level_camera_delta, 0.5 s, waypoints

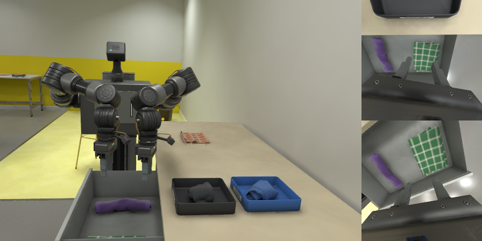R -261 443 1049, 0 100 1, -11 1 -99, 53. L -106 444 1031, -1 100 1, -12 1 -99, 52. Base. Camera 1385, 1 22 98, 100 -5 0

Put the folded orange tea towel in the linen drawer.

R499496508499500500500 L499495507499500500500 B416500499
